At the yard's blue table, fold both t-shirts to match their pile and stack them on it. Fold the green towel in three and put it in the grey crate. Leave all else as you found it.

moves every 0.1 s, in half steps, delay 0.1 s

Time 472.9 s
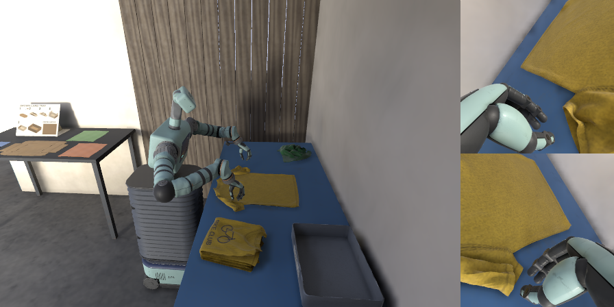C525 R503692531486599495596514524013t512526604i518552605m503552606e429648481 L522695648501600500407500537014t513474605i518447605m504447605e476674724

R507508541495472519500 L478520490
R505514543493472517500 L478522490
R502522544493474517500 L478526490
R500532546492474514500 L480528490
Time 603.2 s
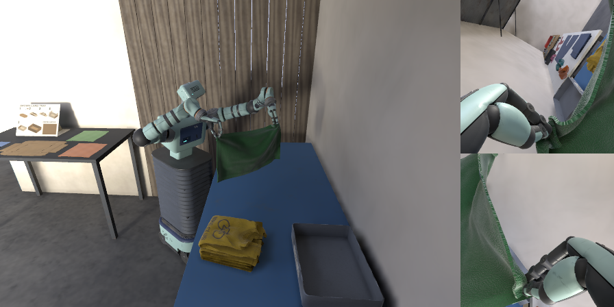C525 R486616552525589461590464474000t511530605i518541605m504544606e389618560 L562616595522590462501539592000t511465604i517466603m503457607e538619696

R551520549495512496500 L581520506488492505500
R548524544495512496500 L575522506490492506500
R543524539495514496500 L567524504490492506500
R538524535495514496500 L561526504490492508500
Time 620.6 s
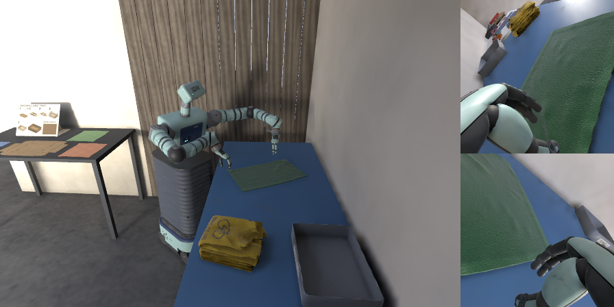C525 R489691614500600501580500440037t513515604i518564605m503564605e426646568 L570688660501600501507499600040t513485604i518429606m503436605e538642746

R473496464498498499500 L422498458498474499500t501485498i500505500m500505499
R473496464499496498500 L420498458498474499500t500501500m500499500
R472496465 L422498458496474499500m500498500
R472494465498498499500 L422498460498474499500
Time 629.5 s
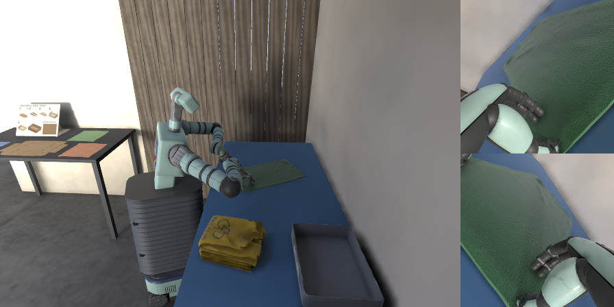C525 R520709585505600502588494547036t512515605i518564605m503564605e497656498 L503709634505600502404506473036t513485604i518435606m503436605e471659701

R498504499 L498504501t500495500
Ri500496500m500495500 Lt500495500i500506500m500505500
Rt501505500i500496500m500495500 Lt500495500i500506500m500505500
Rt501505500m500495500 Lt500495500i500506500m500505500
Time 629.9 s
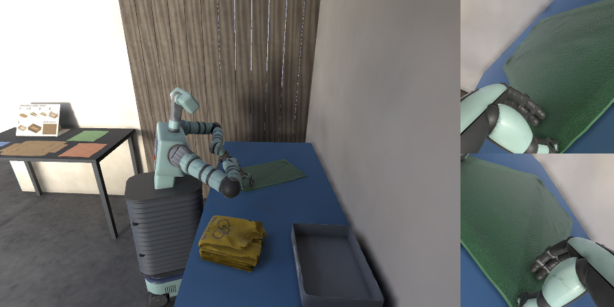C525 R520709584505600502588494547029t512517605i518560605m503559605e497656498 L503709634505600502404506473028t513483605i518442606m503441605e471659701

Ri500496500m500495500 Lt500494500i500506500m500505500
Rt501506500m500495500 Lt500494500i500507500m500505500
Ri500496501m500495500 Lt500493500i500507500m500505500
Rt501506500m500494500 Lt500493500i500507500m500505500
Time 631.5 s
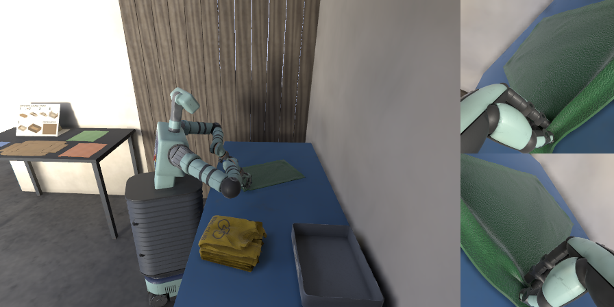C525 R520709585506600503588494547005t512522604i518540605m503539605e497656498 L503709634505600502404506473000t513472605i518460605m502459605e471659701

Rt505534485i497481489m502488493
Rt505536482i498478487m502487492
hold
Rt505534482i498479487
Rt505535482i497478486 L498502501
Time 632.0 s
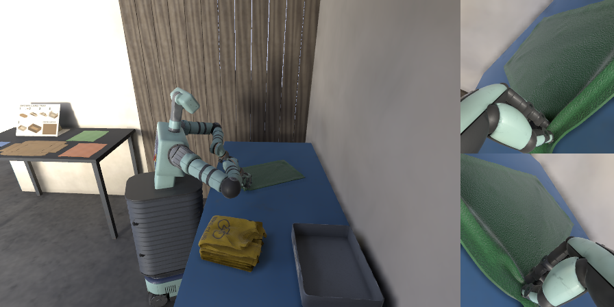C525 R520709585506600503588494547000t513527604i517538604m503539605e497656498 L503709634506600502404506473000t513472605i518460605m503458605e471659700

hold
R496504499
hold
R496504499 L496502499
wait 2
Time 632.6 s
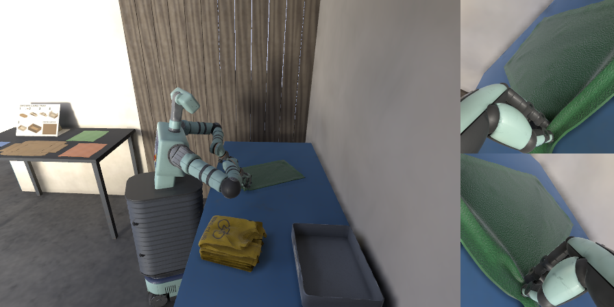C525 R520709584506600503588493547000t513528604i518538604m503539606e497656498 L503709634506600502404506472000t513472605i518460605m503458605e471659700

R494504498 L496504499
L494504498
hold
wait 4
R502494501499500504500 L501494502499500504500
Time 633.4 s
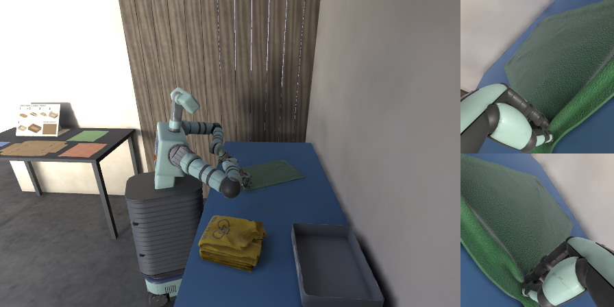C525 R520709584506600503588493547000t513528604i518538604m503539606e497656498 L503709634506600502404506472000t513472605i518460605m503458605e471659700

R510484503496500505500 L509482505498500506500
R517470507496500507500t505535482 L516468509496500507500
R522458510495500509500 L522458512495500509500
R524454513495500509500 L522456512495500509500
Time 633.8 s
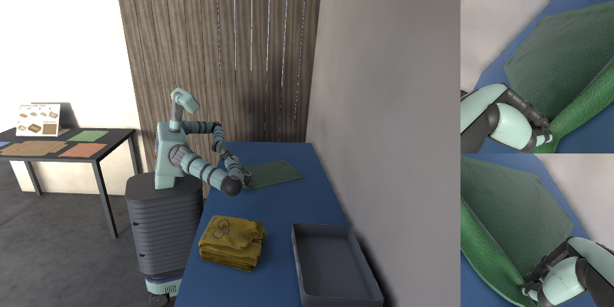C525 R522707585503600501588497547000t513528604i518538604m503539606e499653499 L504707634503600501404503472000t513472605i518460605m503458605e471656702

R522456512497500510500t504534481i496477485 L522456510495500509500
R516464509497500510500 L516464509496500507500
R511474505 L511476507498500506500
R505486504t504535481 L503486503
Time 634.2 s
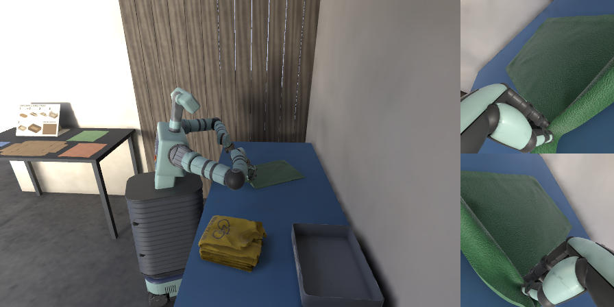C525 R527697587494600498588506547000t513529604i518539604m503539606e502647502 L510697637495600498404494472000t513472605i518460605m503458605e471650704

L500494500
L498498499
hold
hold
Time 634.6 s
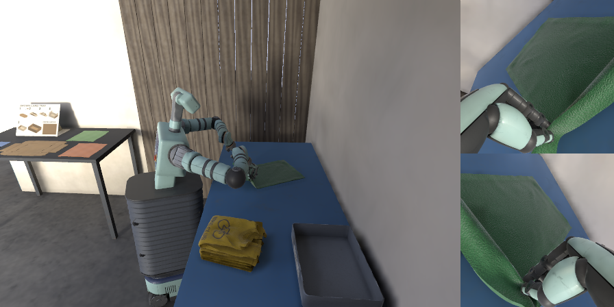C525 R528696587494600498588506547000t513529604i518539604m503539606e502646503 L511696637494600498404493472000t513472605i518460605m503458605e471649704

hold
L498500501
R498496499499500502500
hold
L498498501
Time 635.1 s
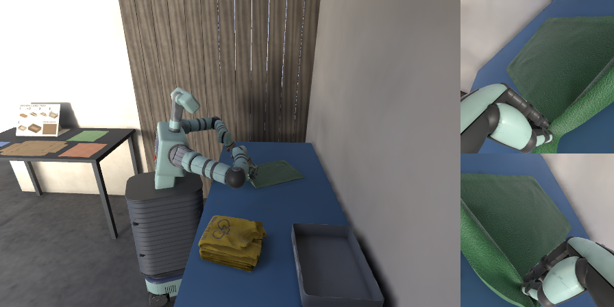C525 R528696587493600498588507547000t513529604i518539605m503539606e502646503 L511696637494600498404493472000t513472605i518460605m503458605e471649704

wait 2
R505490504498500501500 L503490503499502504500
R513480506496502505500 L511480507498502506500
R520472510495502509500 L520472512496502507500
R526470511495502511500 L526470511495502511500
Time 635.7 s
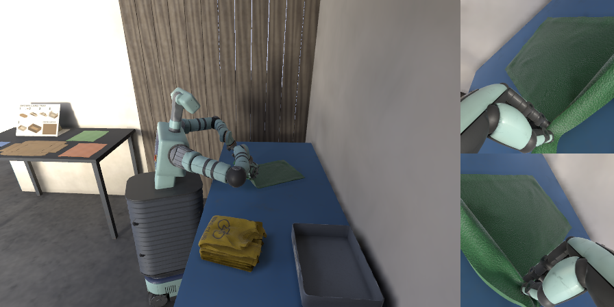C525 R530694588491600497588509546000t513529604i518539605m503539606e503645504 L512694638491600497404491473000t513472605i518460605m503458605e470648704

R528474512497502512500 L528472512494502513500
R528478512497504512500 L528478512494504513500
R530484512495504511500 L527486514495504511500
R530492512495502511500 L527492514495502511500
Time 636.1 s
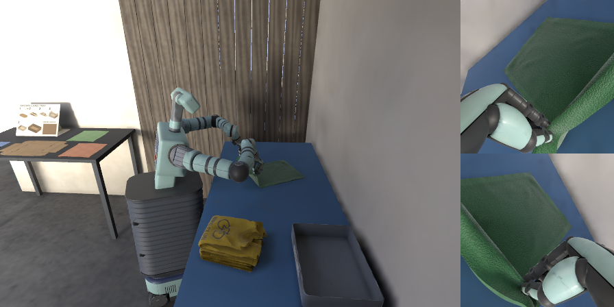C525 R536689590482598494588519544000t513529604i518539605m503539606e507642509 L518689640482598493405481476000t513472605i518460605m503458605e471645705

R530500512494500513500 L530500512495502511500
R530506512494500513500 L530508512496500514500e508520486
R530512510495500511500 L530514512496500514500
R532518511494500513500 L532518513494500513500
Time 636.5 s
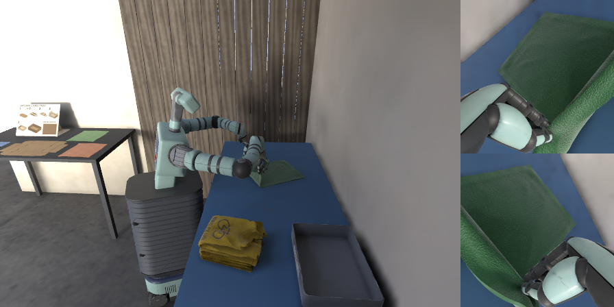C525 R542689592473596491586528542000t513529604i518539604m503538605e510642516 L524689642473596491407472478000t513472605i518460605m503458605e472647703

R530522512494500513500 L530520512494500513500
R528522512495500511500 L527522514495500511500
R528520510495500511500 L526522511495500511500
R526520509497500512500 L526522511497500512500
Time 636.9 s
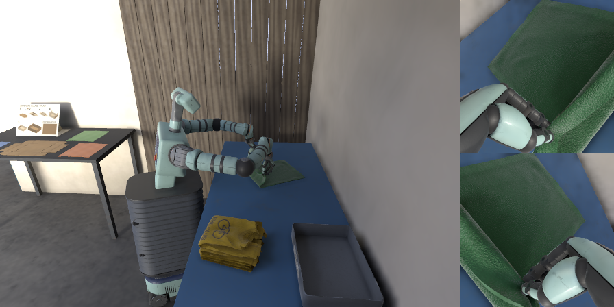C525 R550694595462591486582540541000t513529604i518539604m503538605e513645525 L532694645462591486411460479000t513472605i518460605m503458605e474651699

R524522511497500510500 L524522511497500510500
R525524509495500509500 L524524511495500509500
R523524508496500507500 L522524510496500507500
R521524508496500505500 L520524510498500506500
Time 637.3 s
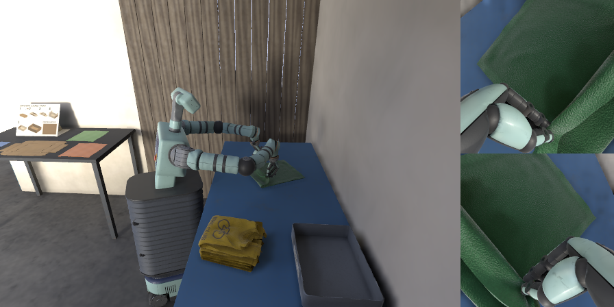C525 R556700597454587484578549539000t513529604i518539604m503538605e515648534 L538700647454587484415451481000t513471605i518460605m503458605e476654693

R517518507497500503500 L517518507499500504500
R511512505499500504500 L511510505499500504500
L503502503
hold
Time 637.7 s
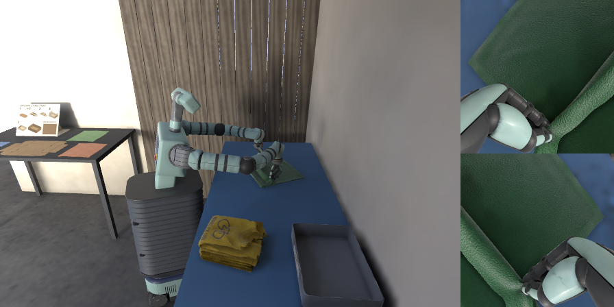C525 R560704599450585482576553539000t513529604i518539604m503538605e516651541 L542704649450585482417447482000t513471605i518460605m503458605e478655688

R496496499
hold
hold
hold
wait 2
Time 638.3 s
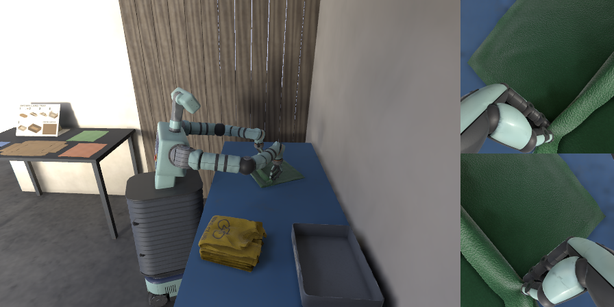C525 R560705599450585482576553539000t513529604i518539604m503538605e516651541 L542705649450585482417447481000t513471605i518460605m503458605e478656688

hold
R502498501 L499496502
R504498501 L503496503
R503496503 L505496504
R504496501 L503498503
R502498501
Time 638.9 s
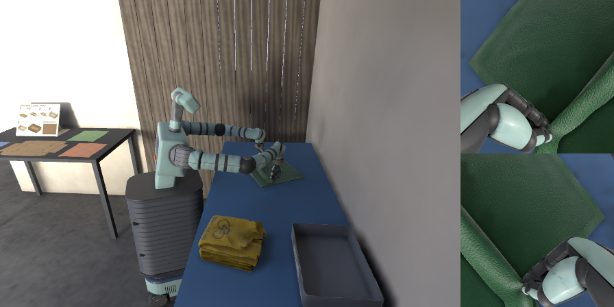C525 R561705599450585482576553539000t513529604i518539604m503538605e516651542 L544705649450585482417447481000t513471605i518460605m503458605e479655687

L498496499
hold
hold
hold
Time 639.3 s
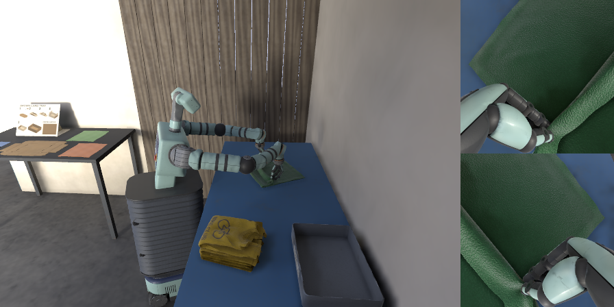C525 R562705600450585482576553539000t513529604i518539604m503538605e516651543 L544705649450585482417447481000t513471605i518460605m503458605e479655686

Rt504534482 Lt505463480
Rt502524489i498487492m501497496 Lt503473488i498513493m501505496
Rt500503498i500508500m500513500 Lt501496498i500491501m500489500
Rt499486501i501524502m500523501 Lt500513500i500479501m500483500
Rt499482501i500523500m500521501 Lt500516500i500479501m500479500
Rt500482501i499520499m501516499 Lt500518500i499480499m500484500
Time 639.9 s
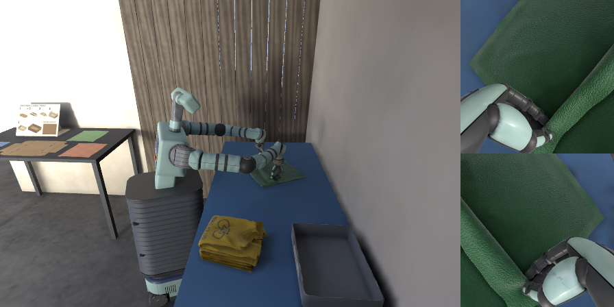C525 R562705599450585482576553539005t513530603i518547605m503548605e516651543 L544705649450585482417447481007t513471604i518453606m503450605e479655686

Rt500492500i499508499m500508499 Lt500508500i500491499m500492500
Ri500502500 Li500497499
hold
Rt500501500 Lt500499500
hold
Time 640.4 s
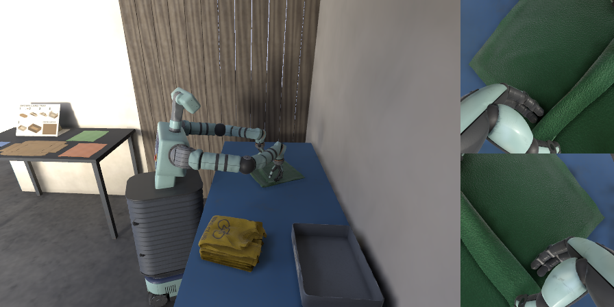C525 R562705599450585482576553539038t513514604i518564605m503564605e516651543 L544705649450585482417447482038t513486604i518436605m503435605e479655686

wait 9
R503496503501502498500 L503496503501500498500
R509494505502502494500 L509496505502500494500
R515492506502500492500 L514494508502500492500
R517488507502498492500 L516490509502500492500
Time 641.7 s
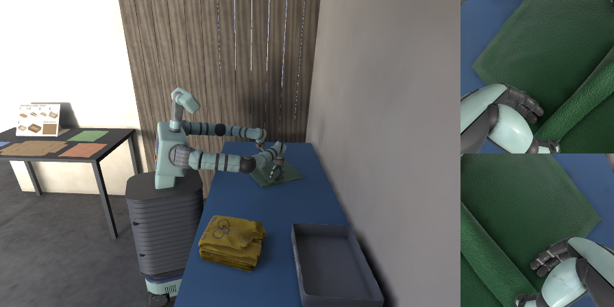C525 R564705600452586483577551538037t513515604i518564605m503564605e516651544 L546705650452586483416449481037t513486604i518436605m503435605e479655685

R517484507503500488500 L517484507505500489500
R517478507507500483500 L515478506507500483500
R511468505508500477500 L511468507508500477500
R505460504510500472500 L505458504509500474500
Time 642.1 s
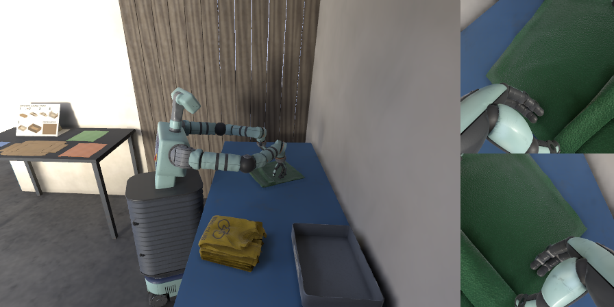C525 R568702602459590485581543540037t513515604i518564605m503564605e516650544 L550702652459590486412457480037t513486604i518436605m503435605e480654686

R500456500510500470500 L498456499510500470500
R494456498512500472500 L494458498510500470500
R492464498510500478500 L494466498508500477500
R494476498506500485500 L494474498504500485500
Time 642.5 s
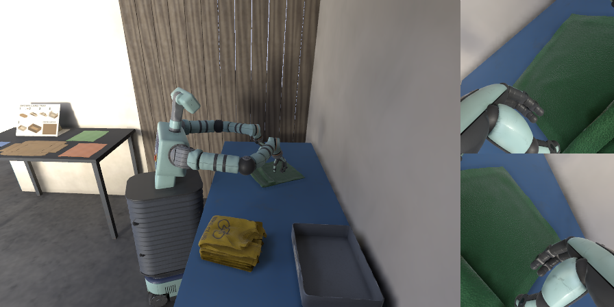C525 R569693602482598494588519543037t513515604i518564605m503564605e515648534 L552693652482598494405481477037t513486604i518436605m503435605e477651693

R498488499502500492500 L496486499502500492500
hold
R498496501
L498496501
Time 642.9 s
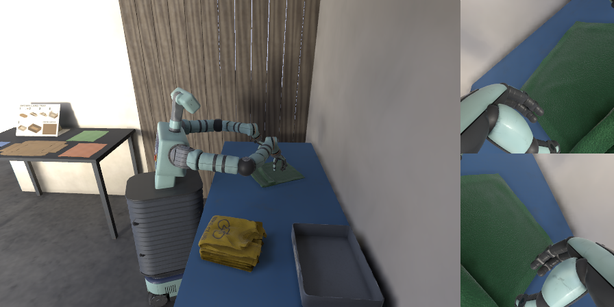C525 R570691602487599495589514543037t513515604i518564605m503564605e515647531 L552691652487599495404486477037t513486604i518436605m503435605e476650695

hold
hold
R484498498502500492500t500496500i500503500m500503500 L489498493504500493500t500503500i500497500m500497500
R469500498506500485500 L481502485506500485500
R455504498508500477500t500497500 L471504478508500477500
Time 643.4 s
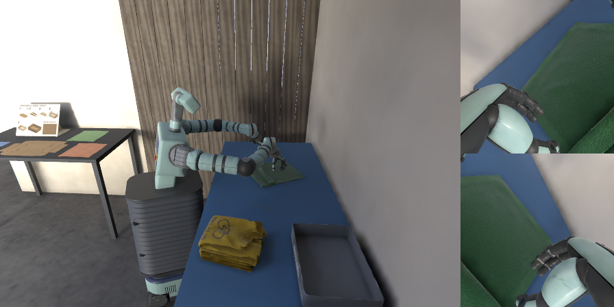C525 R568691602491600496590510543040t513513604i518565605m503566605e514647529 L551691651491600497403490477039t513486604i518434605m503434605e475650696

R447508498509500474500e485510457 L468506473509500474500t500502500
R449510497510500472500 L468510475510500472500
R455512498512500472500 L471512478510500470500
R463514498512500472500 L476514481510500470500
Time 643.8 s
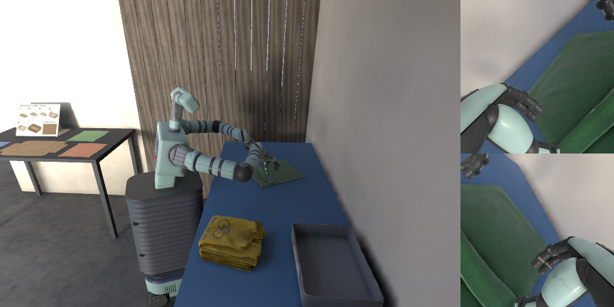C525 R559693602509600503590491543043t513511604i518567605m503567605e511649519 L546693646508600503403509477043t513489604i518433605m503433605e473654699

R469514498510500472500 L479516484510500472500
R476516498509500474500 L482516489509500475500
R482518497508500477500 L483518493508500479500
R486520496507500483500 L486522496507500483500
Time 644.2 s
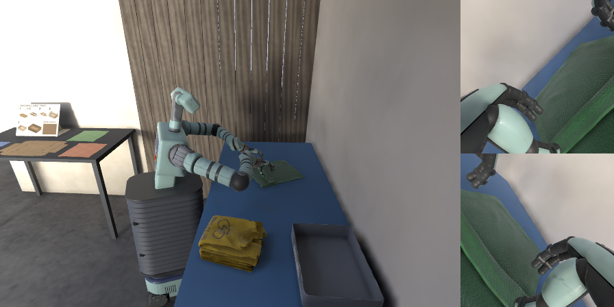C525 R553697602532594511585466541043t513511604i518567605m503567605e507657513 L542697643532594511408533478043t513489604i518433605m503433605e471660700

R490522497506500487500 L490524497506500485500
R494520498503500490500 L492520498505500491500
R496516501502500492500 L496516499502500494500e501506498
R499510502 L501512502501500496500
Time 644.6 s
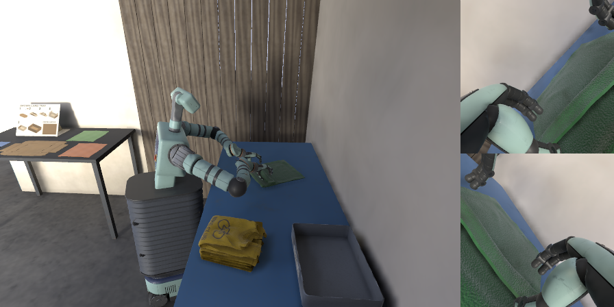C525 R551702601540590514581457540043t513511604i518567605m503567605e504664512 L540702643540590515412543480043t513489604i518433605m503433605e469666699

R501508502 L503508503
R503504503 L503502503
R504502501 L501500502
hold
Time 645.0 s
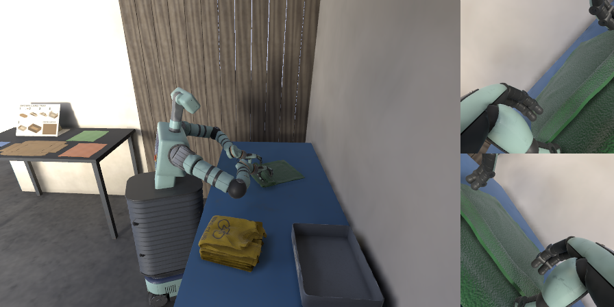C525 R552704602541590515581456540043t513511604i518567605m503567605e504666512 L541704643541590515412544480044t513489604i518433605m503433605e470666699

hold
hold
R503496503 L503498503
R509496505 L509498505
R515498506e509492511 L515496506
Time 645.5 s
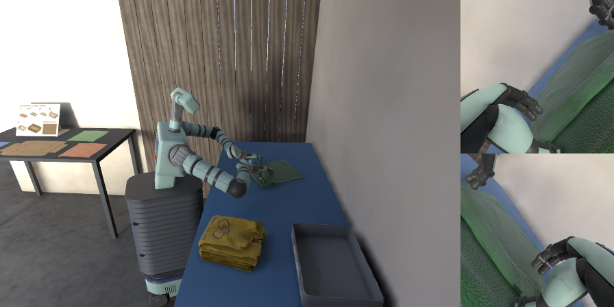C525 R553704602541590515581456540043t513511604i518567605m503567605e504666512 L542705643541590515412544480044t513489604i518433605m503433605e470666699

R519498507 L519496507
R522496510 L518496509
R522496510 L518496509
R522496510 L520496510
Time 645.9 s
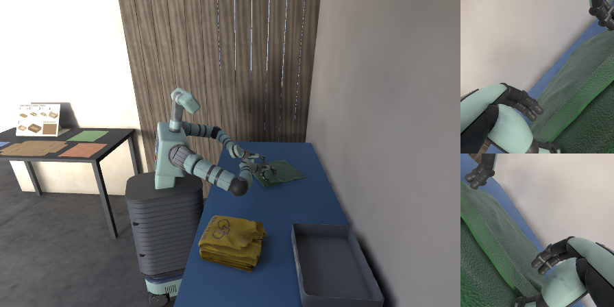C525 R558705604541590515581456540043t513511604i518567605m503567605e506665515 L547705645541590515412543480044t513489604i518433605m503433605e471665698

R522496510 L521498508
R525496509 L519498507t499500500e506488493
R525498509 L520496510
R524498511 L520496510
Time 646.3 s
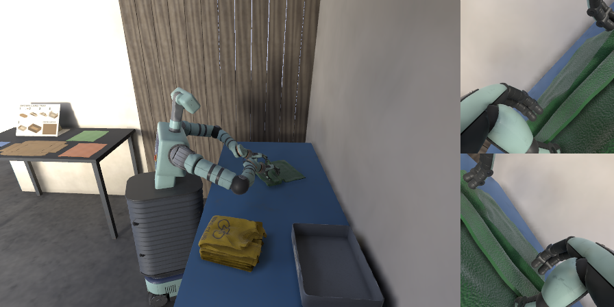C525 R563705605541590515581456540043t513511604i518567605m503567605e507664518 L551705646541590515412543480044t513489604i518433605m503433605e472663697

R524498511499500502500 L518498509498500501500
R524496511 L521498508
R525496509499500502500 L521498508499500502500
R526496509 L520496510
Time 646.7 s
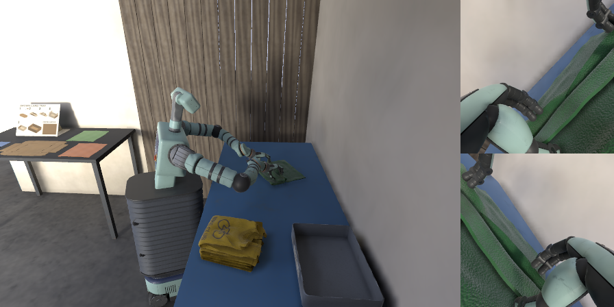C525 R570705608540591514581458540043t513511604i518567605m503567605e509664521 L557705649540590514412542479044t512489604i518433605m503433605e473662696

R526496511499500502500 L522496510499500502500t500499500
R528496512 L522496510
R530496510498500501500 L524496511499500502500
R530492512496500505500e514480531 L528490512498500506500e512482485
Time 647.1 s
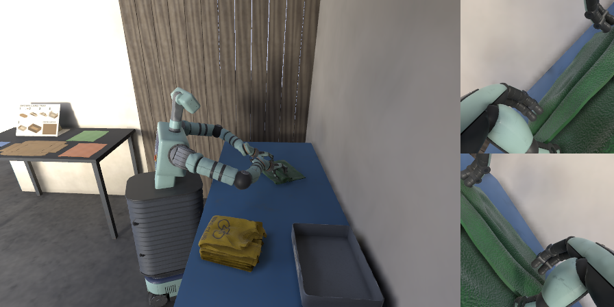C525 R577705610538591514582459540043t513511604i518567605m503567605e510663526 L562705651538591514411541479044t512489604i518433605m503433605e474661694

R530484512498500508500 L530484510496500507500e515476483
R524480511498500508500 L525482509496500507500
R517482507496500505500 L516484509498500508500
R507486504499500504500 L507488506
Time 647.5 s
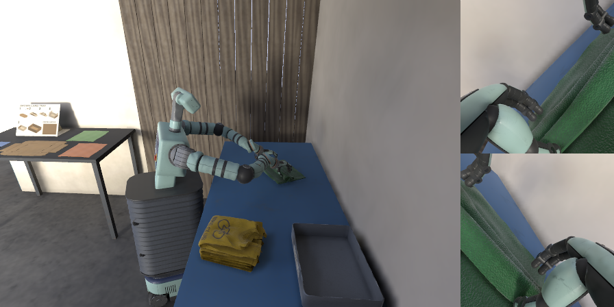C525 R583703612533594512584465541043t513511604i518567605m503567605e513658532 L569703653533594512409535478043t512489604i518433605m503433605e477656692

hold
L496496499
hold
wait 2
R496490499t500506500i500495500m500495500 L496488499t500494500i500505500m500505500
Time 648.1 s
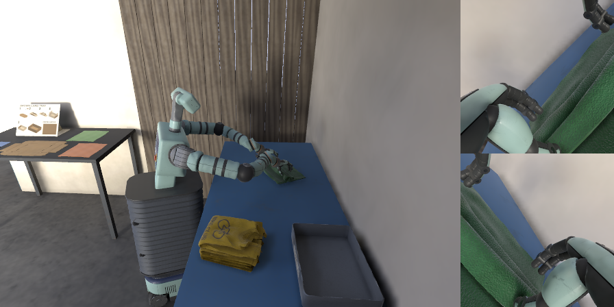C525 R584702613532594512585466541043t513511604i518567605m503567605e514657533 L569702653532594512408534478043t512489604i518433605m503433605e477655691

R492482498t500512500i500489500m500489500 L492480498t500489500i500511500m500511500
R488478497t500512500i500488500m500489500 L488478499t500488500i500512500m500512500
R485478496t500511500i500488500m500488500 L484480498t500489500i500511500m500512500
R479486494t500510500i500490500m500489500 L479486494t500490500i500511500m500511500
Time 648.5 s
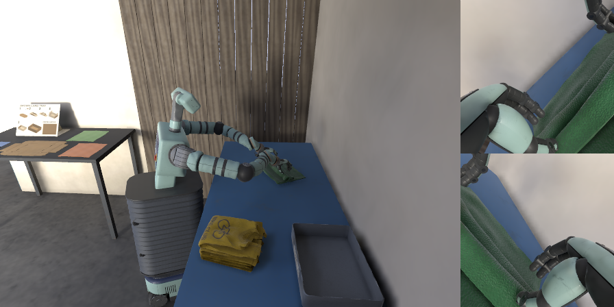C525 R583699612532594512585466541026t513520604i518559605m503559605e514655532 L568699653532594512408534478026t512480605i518441605m503441605e477654692

R472494488t500506500i500495500m500495500 L472494490t500496500i500504500m500505500
R467496485t500503500i500496500m500495500 L466498489t500497500i500505500m500504500
R462496486t500499500m500499500 L462496488t500498499m500502499
R464496488t501508497i499493498m501496499 L463496490t502486495i499509497m500505498e495500511
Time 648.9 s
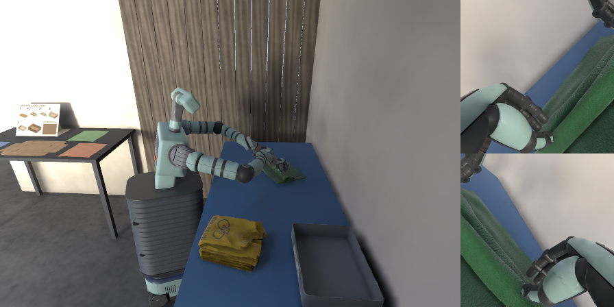C525 R577698610532594512585466541009t513528604i518550605m503550605e513655527 L563698651532594512408534478010t512473605i518450605m503450605e475655695

R470498490t500502500i500499500m500499500 L467498491t500498500i500501500m500501500e495498509
R477502492t500506498i499496498m500498499 L475500493t501490497i499507498m500503499
R485504494t501513495i499491496m500496498 L485504496t499505502i500497501m500498501
R489510495t500499501i500502501m500501501 L488512497t500498499i500502499m500501499
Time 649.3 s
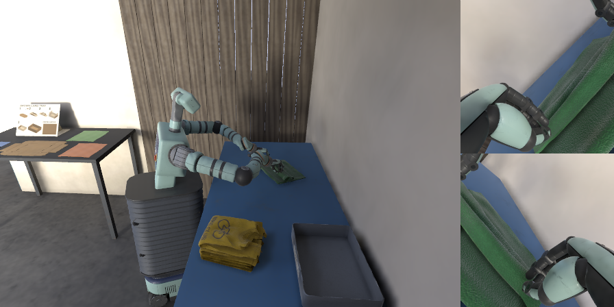C525 R571698608532594512585466541003t513532604i518546605m503548605e511656523 L556698649532594512409534478000t513466603i518454604m503453605e474655697

R490518497t500502500i500499500m500499500e499506502 L490520497t500504502i500496501m500498501
R492522500t500497501i501501501m500501501 L492522498t500503501
R494522500t500496501i500502500m500501500 L494520498i500497501
R496520499i500503501 L496518499
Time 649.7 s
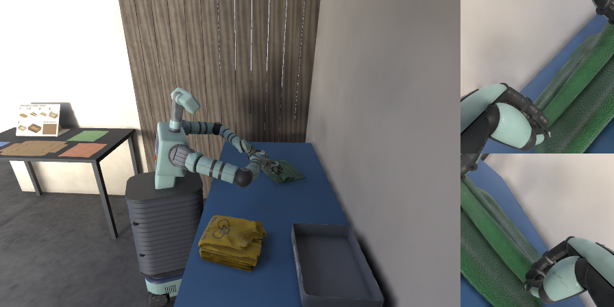C525 R569701607532594512585466541000t513534603i517545604m503547605e511657522 L555702648532594512408534478001t513467604i517454604m503453605e473657697

R498514499t500497501 L498514499
R498510499 L498510501
R498508501 L498508501
R498506501 L498506501
